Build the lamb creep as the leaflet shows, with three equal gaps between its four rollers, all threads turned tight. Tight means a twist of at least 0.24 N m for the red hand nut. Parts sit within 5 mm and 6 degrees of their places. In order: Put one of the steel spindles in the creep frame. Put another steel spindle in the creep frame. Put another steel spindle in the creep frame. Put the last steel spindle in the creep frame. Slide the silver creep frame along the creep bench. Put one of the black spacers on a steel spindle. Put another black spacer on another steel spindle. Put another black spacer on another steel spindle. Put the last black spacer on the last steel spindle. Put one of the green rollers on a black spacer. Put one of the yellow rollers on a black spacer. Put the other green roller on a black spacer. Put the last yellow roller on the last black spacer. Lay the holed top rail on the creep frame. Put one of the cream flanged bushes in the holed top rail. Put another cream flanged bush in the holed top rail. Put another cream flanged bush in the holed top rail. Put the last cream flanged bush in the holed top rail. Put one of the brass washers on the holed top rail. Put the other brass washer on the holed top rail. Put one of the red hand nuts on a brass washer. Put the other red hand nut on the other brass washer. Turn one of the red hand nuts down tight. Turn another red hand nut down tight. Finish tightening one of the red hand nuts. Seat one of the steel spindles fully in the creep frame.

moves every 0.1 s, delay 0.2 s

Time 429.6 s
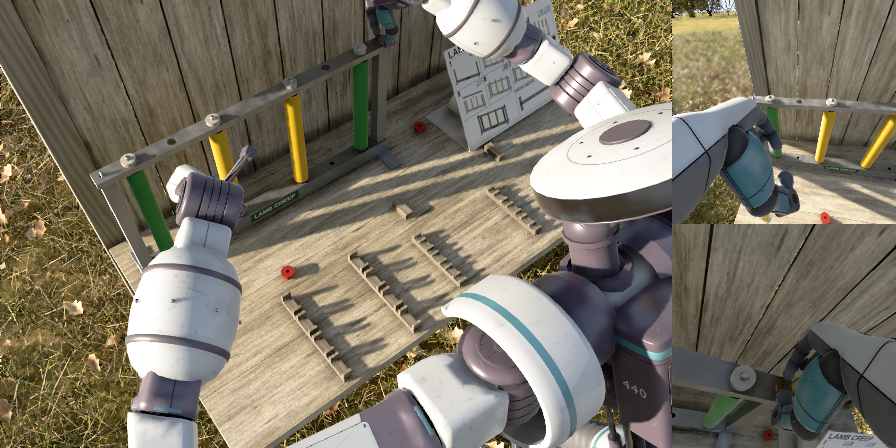C553 R522736567499600501466499594008t524536634i527575636m509556579e632734515 L443723432524588541586500450022t524472634i525413635m509446593e447705284

hold
R500501500t502508497
hold
hold
Rt500506497i500496498 L497512497499500501500
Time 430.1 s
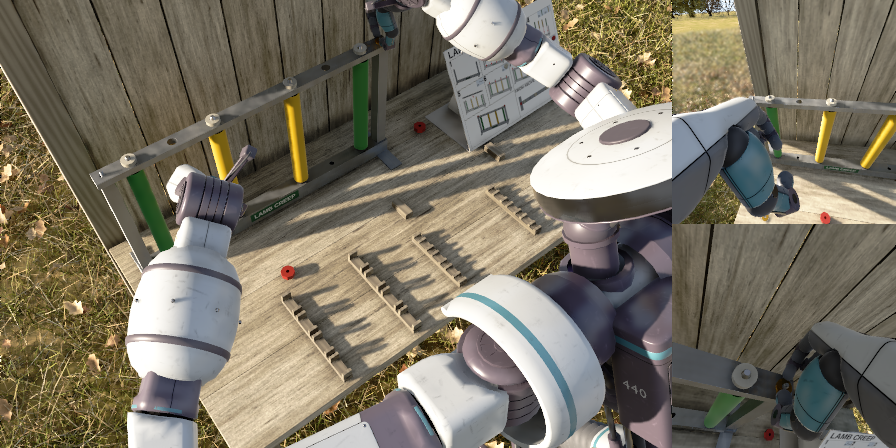C553 R522737566499600501466499594008t525536634i527575636m509556579e632735515 L443723432524588541586500450022t524472634i525413635m509446593e447705284

Rt500502499i500499499 L493525494497499502500
Rt500499500i500501500 L488541491495499503500
L485551489493499503500
Rt500498500i500501500 L484557487492498504500
R500499500t500497500i500505500m500499505 L484557486492498504500
